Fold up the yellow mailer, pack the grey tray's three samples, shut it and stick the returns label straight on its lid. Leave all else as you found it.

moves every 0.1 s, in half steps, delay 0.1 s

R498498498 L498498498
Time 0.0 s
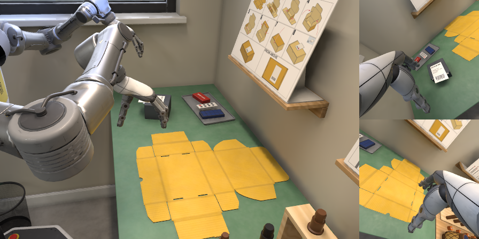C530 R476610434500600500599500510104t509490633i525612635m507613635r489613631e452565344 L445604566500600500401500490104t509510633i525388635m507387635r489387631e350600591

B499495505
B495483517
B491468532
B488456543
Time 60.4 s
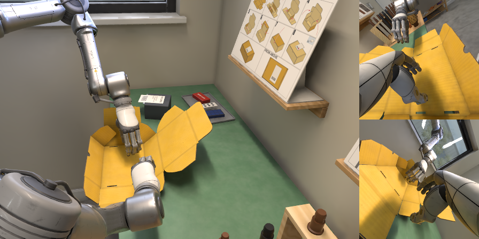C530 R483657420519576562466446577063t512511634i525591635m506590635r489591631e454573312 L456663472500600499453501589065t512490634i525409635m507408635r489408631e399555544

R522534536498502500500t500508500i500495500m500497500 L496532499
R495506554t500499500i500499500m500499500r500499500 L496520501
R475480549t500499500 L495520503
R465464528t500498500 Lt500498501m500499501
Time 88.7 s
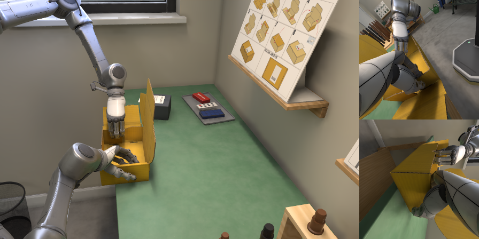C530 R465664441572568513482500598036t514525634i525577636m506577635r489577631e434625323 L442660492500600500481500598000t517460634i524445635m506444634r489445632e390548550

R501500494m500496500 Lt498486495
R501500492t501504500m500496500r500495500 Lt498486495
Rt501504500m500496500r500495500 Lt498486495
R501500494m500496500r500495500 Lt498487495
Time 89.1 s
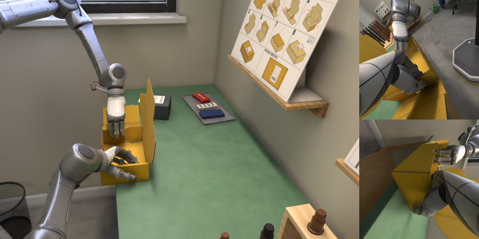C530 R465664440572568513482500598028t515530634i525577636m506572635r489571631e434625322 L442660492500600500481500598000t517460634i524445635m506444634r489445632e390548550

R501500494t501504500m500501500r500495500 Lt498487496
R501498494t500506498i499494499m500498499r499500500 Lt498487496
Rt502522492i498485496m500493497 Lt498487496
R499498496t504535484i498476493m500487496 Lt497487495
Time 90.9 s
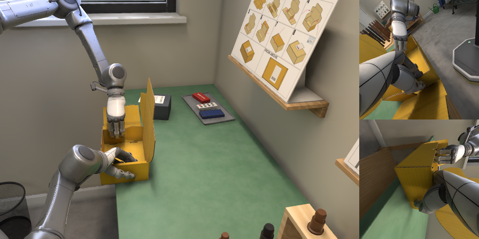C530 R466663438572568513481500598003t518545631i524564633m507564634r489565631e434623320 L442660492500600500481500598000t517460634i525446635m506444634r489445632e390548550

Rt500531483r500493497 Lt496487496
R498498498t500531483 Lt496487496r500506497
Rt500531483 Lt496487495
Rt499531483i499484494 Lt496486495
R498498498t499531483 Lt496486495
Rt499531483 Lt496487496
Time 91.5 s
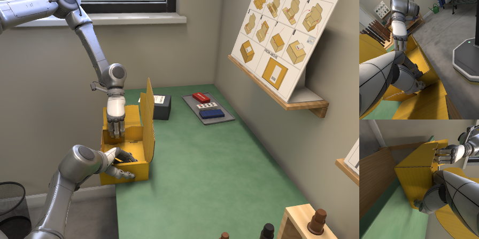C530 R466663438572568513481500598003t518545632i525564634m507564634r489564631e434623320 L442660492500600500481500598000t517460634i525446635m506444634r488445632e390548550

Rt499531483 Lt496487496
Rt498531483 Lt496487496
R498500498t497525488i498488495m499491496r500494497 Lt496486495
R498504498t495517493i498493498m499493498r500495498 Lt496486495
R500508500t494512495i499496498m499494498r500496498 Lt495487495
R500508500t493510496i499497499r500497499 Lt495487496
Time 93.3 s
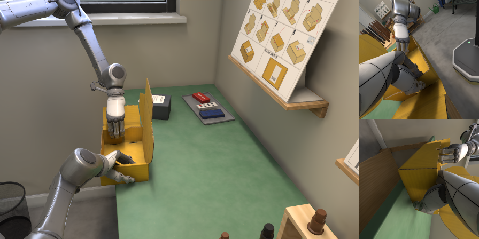C530 R465667438570571513482499598006t517541633i524563634m506563635r488564630e433625321 L441660492500600500481500598000t517460634i525445635m506444633r488446631e390549550

Rt501509497 Lt495487496
Rt501509497 Lt495487496
Rt501509497 Lt497493498i499503499r500502499
Rt501509497 Lt500500499i500501500m500501500r500501500
Rt501509497 Lt500501500i500499500m500499500r500499500
Rt501509497
Rt501509497 Lt500501500i500498500m500498500r500498500
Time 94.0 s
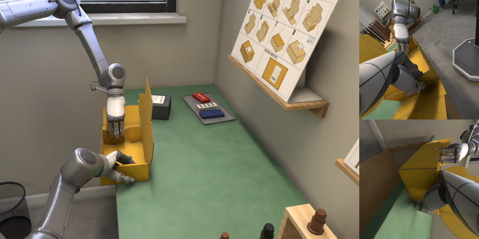C530 R465667438569571513482500598006t517541633i524563634m506563635r488564630e433625321 L441660492500600500481500598001t517462634i525445636m506444634r488445632e390549550

Rt501509497 Lm500498500r500498500
Rt501509497 Lt499504500i500495500m500495501r500495500
Rt501509497 Lt499507500i500488500m500490501r500489500
Lt498509500i500486500m500487501r500490499
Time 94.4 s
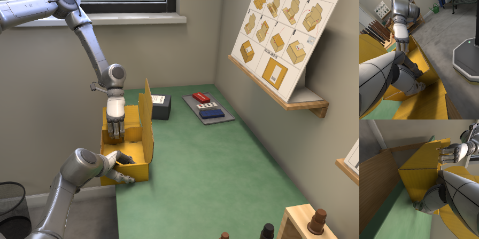C530 R465667438569571513482499598006t517541633i524563634m506563635r488564630e433625321 L441661492500600500481500598006t516464634i525442636m506441634r488442631e390549550

Lt498510500i500486500m500487501r500489500
Li500491500m500491501r500488500
Li500495500
Lt500501500m500498500
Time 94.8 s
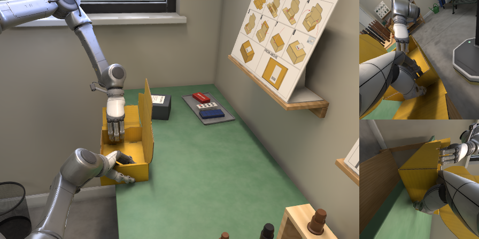C530 R465667438569571513482499598006t517541633i524563634m506563635r488564630e433625321 L441661492500600500481500598030t515474634i525427635m506427635r488430631e390549550

hold
hold
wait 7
L500476498
L500432498
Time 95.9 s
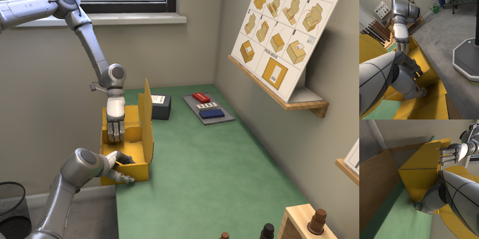C530 R465667438569571513482499598006t517541633i524563634m506563635r488564630e433625321 L441661492500600500481500598036t514476634i525424635m506424635r488423631e390549550

L502406502498498500500
L503406509496492499500e459448513
L505428517492484497500e447476523
L511452528489474494500
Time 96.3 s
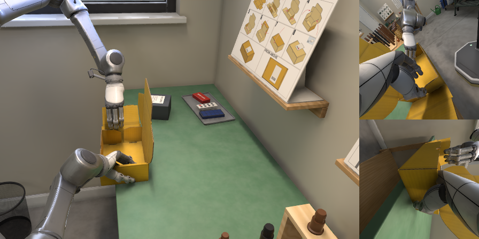C530 R465667438569571513482499598006t517541633i524563634m506563635r488564631e433625321 L442645492501600498479502598036t514476634i525424635m506424635r488423631e385538552

L512466535485468493500
L512470537483466491500
L512472535483466491500
L512472535483466491500
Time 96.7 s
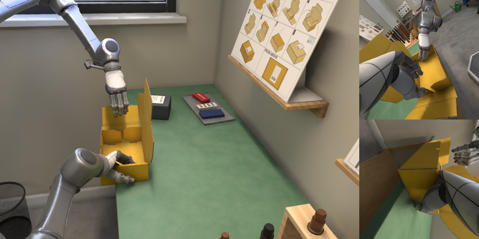C530 R465667438569571513482499598006t517541633i524563634m506563635r488564631e433625320 L444637497506599491462511592036t514476634i525424635m506424635r488423631e371538558

L512472535483466491500
L510472534483466491500
L507480542486468489500
L498496559488470490500
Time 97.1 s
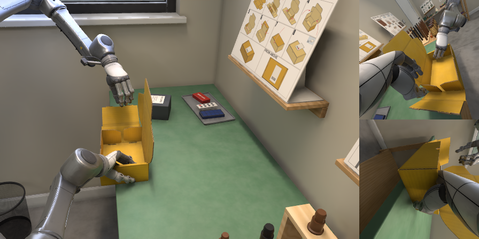C530 R465667438569571514482499598006t517541633i524563634m506563635r488564631e433625320 L447630505517597481440526576036t514476634i525424635m506424635r488423631e357543563

L489514579490470490500
L480528594491472490500
L481528578495480491500
L489516541499490496500
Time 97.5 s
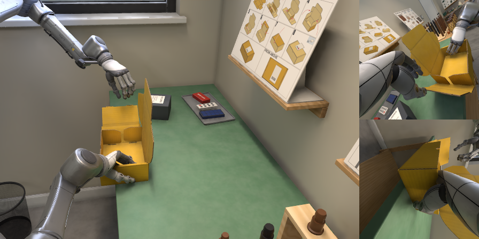C530 R465667438569571513482499598006t517541633i524563634m506563635r488564631e433625320 L446630518526594477428534561036t514476634i525424635m506424635r488423631e342552566

L499504506500496498500
hold
hold
hold
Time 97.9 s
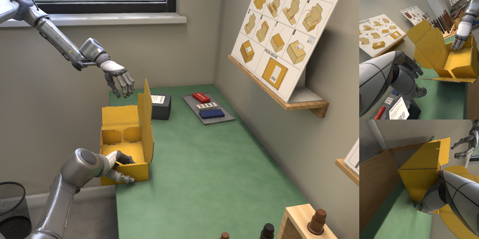C530 R465667438569571514481499598006t517541633i524563634m506563635r488564631e433625320 L445633526530593478425538555036t514476634i525424635m506424635r488423631e338555567

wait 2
L503498494
hold
L503500496
hold
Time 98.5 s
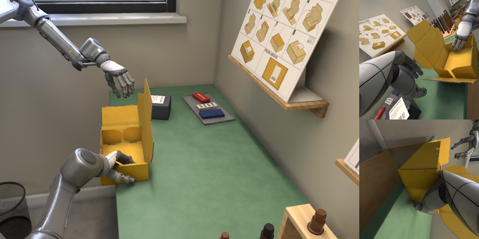C530 R465667438569571513482499598006t517541633i524563634m506563635r488564631e433625320 L445633526531593478425538555036t514476634i525424635m506424635r488423631e338555567

hold
L495538507500496500500
L490576510500494502500
L495578491503502505500
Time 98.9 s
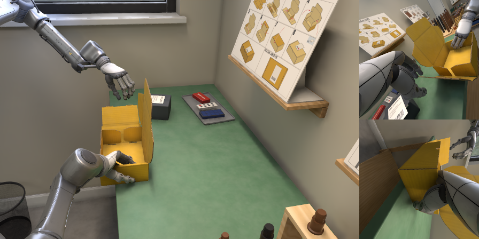C530 R465667438569571514481499598006t517541633i524563634m506563635r488564631e433625320 L445636527531593478425538554036t514476634i525424635m506424635r488423631e338557567

L506550465509514508500
L514518454510524504500
L513496460509530495500
L509486469508534491500
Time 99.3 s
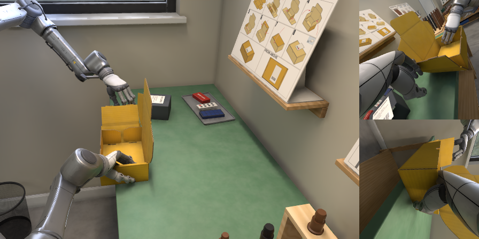C530 R465667438569571514481499598006t517541633i524563634m506563635r488564631e433625320 L446647521526594480431533564036t514476634i525424635m506424635r488423631e345562567

L508482475506534489500
L511482473506534489500
L512486467506534489500
L513490462508536487500i500499500m501497501
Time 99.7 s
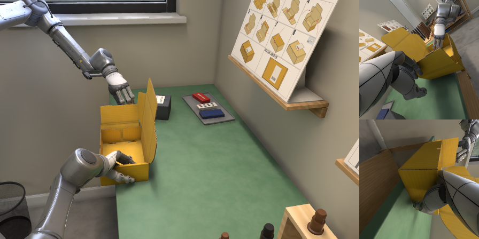C530 R465667438569571514481499598006t517541633i524563634m506563635r488564631e433625320 L448644516529593477451535580035t514476634i525424635m506425635r488423631e352560566

L514492466508534487500
R503518494 L514494466508532487500
L515496462510532488500m501499500
L518498456512526488500
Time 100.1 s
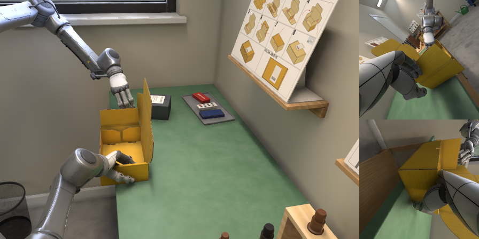C530 R465667438569571513482499598006t517541633i524563634m506563635r488564631e433625320 L451643508533591475476533591036t514476634i525423635m506423636r488423631e359560564

L519498450515518484500
L517506448513510482500
L515514446514504478500
L508526453512500476500
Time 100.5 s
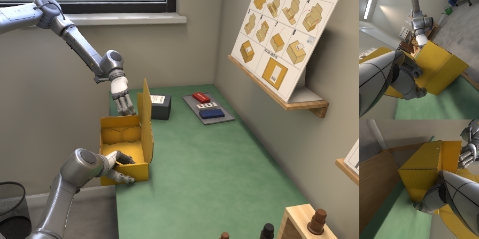C530 R465667438569571514482499598006t517541633i524563634m506563635r488564631e433625320 L454643500539590479489527596036t514476634i525423635m507424635r488423631e366561562

L503534460513498474500m499500500
Rt501509497 L499538471515494472500i501493502
Rt501509497 L495536481519490471500i501492502
Rt501509497 L491536490521488471500i501494501
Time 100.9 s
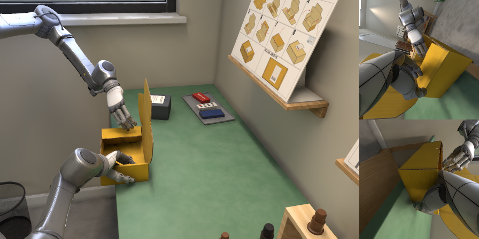C530 R465667438569571513482500598006t517541633i524563634m506563635r488564631e433625321 L456650492557581490492517598035t514476634i524425635m506423636r488423631e363571562

Rt501509497 L491536494521488473500i501496500
L492538499520486477500i501498500
L494540501517486485500i501500500
L494544499512490492500i501502500
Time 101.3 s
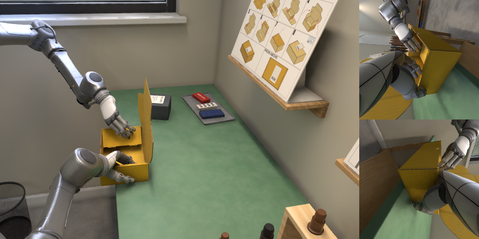C530 R465667438569571513482500598006t517541633i524563634m506563635r488564631e433625321 L455657492571570507485505599038t514476634i525419636m506423635r488423631e356585562

L496544497509492497500i500503500
L498530500i500503500
Li500503500
Li500503500
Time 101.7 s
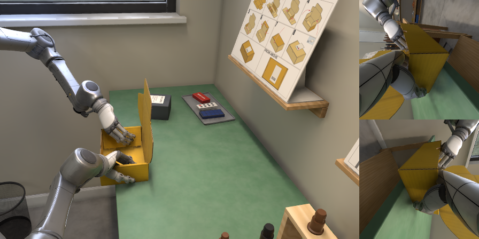C530 R465667438569571513482500598006t517541633i524563634m506563635r488564631e433625321 L454663492572568513481501598037t514476634i525421636m506423635r488423631e354593560

L500502500i500503500
hold
Li500503499
Li500503499
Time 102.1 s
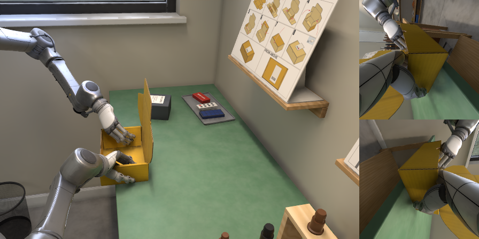C530 R465667438569571513482500598006t517541633i524563634m506563635r488564631e433625321 L454663492572568514481501598037t514476634i525422636m506423635r488423631e354593560

hold
Lt500497500i500501500m500502500r501501500
L500500502t501494500m500505500r501505500
L501500504m500505500
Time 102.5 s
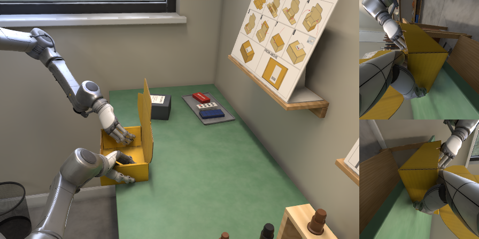C530 R465667438569571513482500598006t517541633i524563634m506563635r488564631e433625321 L454664492572568514481501598034t514474634i525423635m506424635r489423631e354593560

L501500504t501495500i500501500m500505500r500505500
L499500504t501496500i500501500m500505500r500505500
L499500504t501496500m500501500r500505500
L501500504t501495500r500505500
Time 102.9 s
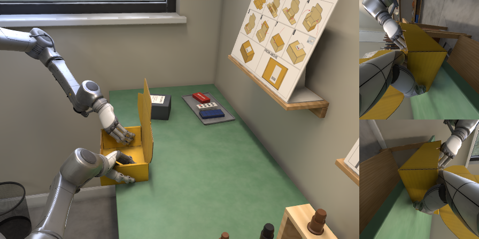C530 R465667438569571513482500598006t517541633i524563634m506563635r488564631e433625321 L454664493572568514481501598027t515468635i525422636m506428636r489430631e353593560

L501500504t501493498i499506499m500505498r500501500
Lt502477491i498516496m500511496
L500498502t504464483i498524493m500516494
Lt504463481i498524492m500516494
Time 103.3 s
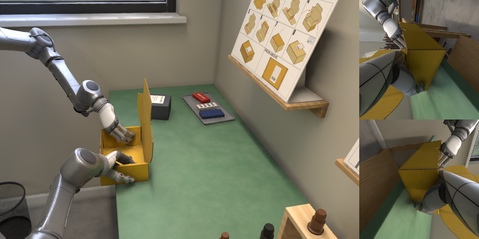C530 R465667438569571513482500598006t517541633i524563634m506563635r488564631e433625321 L454664494572568514481501598020t516463634i524425635m506429636r489433631e353593560

L500498500t503469486i498519494m499514495
L500498500t502473488i498515495m499512495r500501500
Lt502473487
L499496494t502470484i500508497m500508496
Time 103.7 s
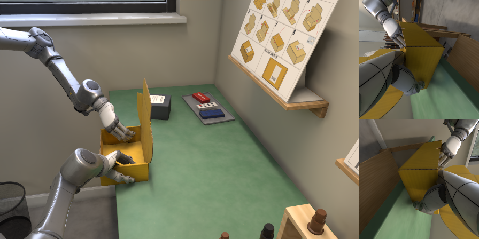C530 R465667438569571513482499598006t517541633i524563634m506563635r488564631e433625320 L454664495572568514480501598004t518457632i523437632m506437633r489432631e352593560

L499496494500500500500t502469483i499509497m500509496
L499496494t502467483i499513496m499513496r500501500
L499498496t502468483m499513495r500503500
Lt502467482i499514495m499514494r500504500
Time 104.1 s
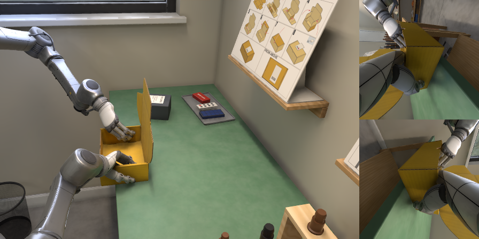C530 R465667438569571514481499598006t517541633i524563634m506563635r488564631e433625320 L454663496572568514480500598003t518456632i524436633m506436634r489434631e352592560

Lt502466481i498515494m499515493r500504500
Lt502466481r500507497
Lt502466481r500507497
Lt501465481
R500500498500500500500 Lt501465481r500505498
Lt501465481m501514494
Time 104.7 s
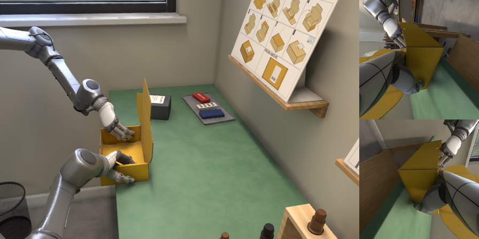C530 R465667438569571514481499598006t517541633i524563634m506563635r488564631e433625320 L454663495572568514481500598003t518456632i523437633m505437634r489436631e352592560

Lt501465481i499514495
Rt501509497 Lt500465481r500506498
Rt501509497 Lt500465481
Rt501509497 L498498498t500465481
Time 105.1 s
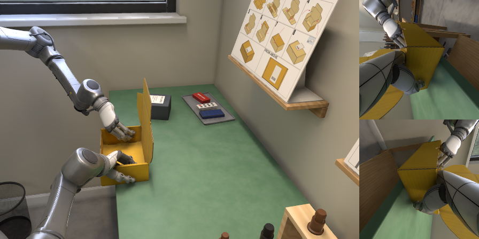C530 R465667438569572513482499598006t517541633i524563634m506563635r488564631e433624320 L454663495572568514481500598003t518456632i524437633m507437635r489436631e352592560

R498498498500500500500t501509497 Lt500465481
Lt500465481
Lt499465481i499513494
Lt499465481r500507497
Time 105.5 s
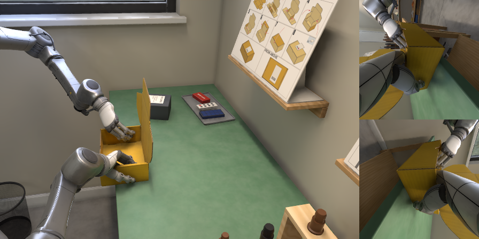C530 R465667438568572513481499598006t517541633i524563634m506563635r488564631e433624320 L454663495572568514481500598003t518456632i524437634m507437635r489436631e352592560

Rt500507498 Lt499467483i499512495m498512495
Rt500503499i500499500m500499500 L498502498t496474488i499507498m498510496r500505498
Rt500499500i500501500m500501500 L500506498t495481492i499503499m499508497r500504498
Rr500501500 L500508498t494485494i500501500m500506498
Ri500501500m500501500r500502500 L498510498t493488495i500499500m500507497r500503498
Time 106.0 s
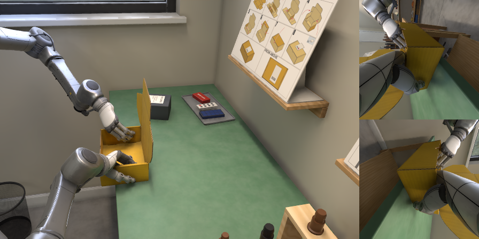C530 R465667438569572513481500598007t517540633i524563634m506563635r488564631e433624320 L454664495572568514481500598004t518457632i525436634m506437635r489436631e352593560

Rt500499500i500501500m500501500r500502500 L498514498t494490496r500503499
Rt500498500i500503500m500502500r500503500 L498516500t494491497i500499501m500506498r500502499
Rt499492500i500507501m500506500r500506500 L498518500t495492498i499502500m500505499r500501499
R500500500t498489500i500511501m500510500r500509501 L498518500t495492498m500504499
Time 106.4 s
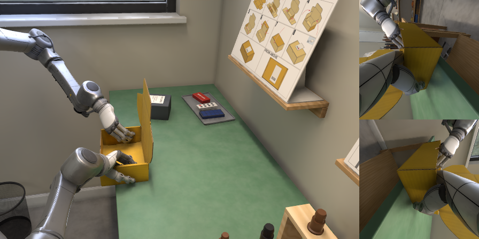C530 R465667438569572513482499598011t517538634i524565634m506565635r488567631e433624320 L454665495572568514481500598006t517458633i525435634m506437635r489437631e351594560

Rt498487500i500513501m500512500r500511501 L498518500t495491497
Rt498488500i500513500m500511500r500512500 L500520502t495491497m500505498r500499500
Rt498489500i501511500m500510500r500511500 L500522502t501490497m500504499r500499501
Rr500506500 L500524502t501490497r500499501
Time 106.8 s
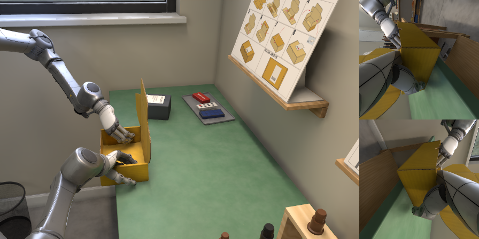C530 R465667438569572513482499598036t515526634i524578635m506577635r488577631e433624321 L454666495571569514481501598006t517459633i524436634m506437635r489437630e352595559

Ri500502500 Lt501490497
Ri500499500 L500500500500500500500t501491497
L500500500501500496500t501491497r500501500
Lt501491497
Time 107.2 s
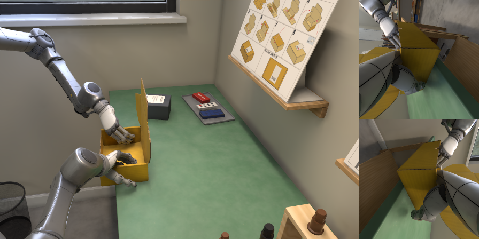C530 R465667438569571513482499598052t513517634i525587635m506585635r488585631e433624321 L454667495570570514480500598006t517459633i524436634m507437635r489435631e354592560

hold
hold
hold
R500484500501498496500t500499500m500501500r500501500 L498502502501502494500
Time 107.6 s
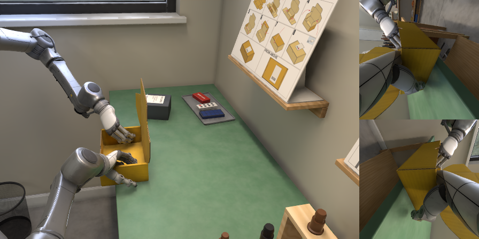C530 R465667438569571513482499598052t513517634i525585635m506585635r488585631e433624320 L454667495570570514480500598006t517458633i524436634m507437636r489436631e353594560

R500462502500496490500t499496500i500504500m500504500r500504500 Lt501484494i500505498m500507497r500502499
R498428502t499492500i500507500m500508500r500508500 Lt503475489i499510496m499509496r500503499
R494406497t499492500i500507500m500507500r501508500 Lt503475489m499510496
R493408493506494503500t499495500 Lt502476490
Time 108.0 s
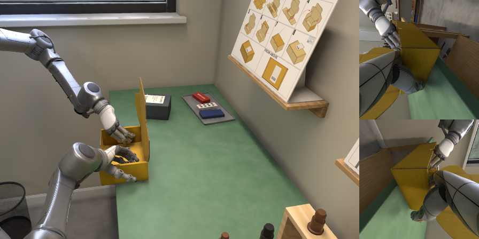C530 R465659438572568514480500598060t512513634i525589635m506589635r488590631e436621320 L454667495571569514480501598004t517458633i524437634m507437636r489436631e352595560

R494426487509486506500i500502500 Lt502476490
R495448479513478506500 Lt502476489
R498464473517472509500 Lt502476489
R499472469520468512500 Lt502476489r500503499
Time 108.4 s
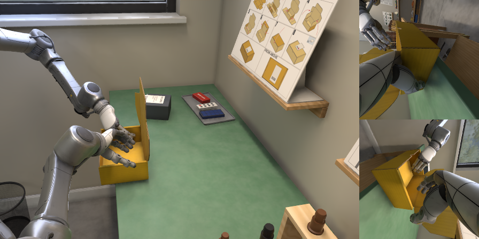C530 R464643436568569525471494596069t512508634i525593635m506593635r489595631e441610313 L454667495571569514480501598004t517457633i524437634m506437636r489436631e352594560

R499474469520468512500 Lt502476489m500510495
R499474469520468512500 Lt502476489
R499474471520468512500 Lt502476489
R501474472520468512500 Lt502476489
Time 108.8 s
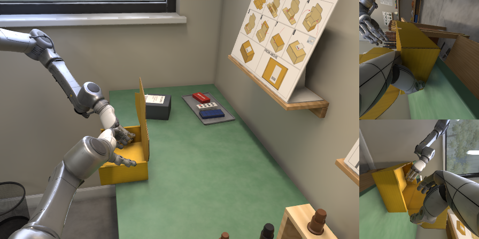C530 R463638431554569549452478585069t512508634i525594635m506593635r489595631e440596300 L454667495571569514480500598004t517457633i524437634m506437635r489437631e352594560

R502474474518470511500 Lt502476490
R506474475518470511500 Lt502476490
R514478476516468511500 Lt502476489
R541486485511468508500 Lt502476489
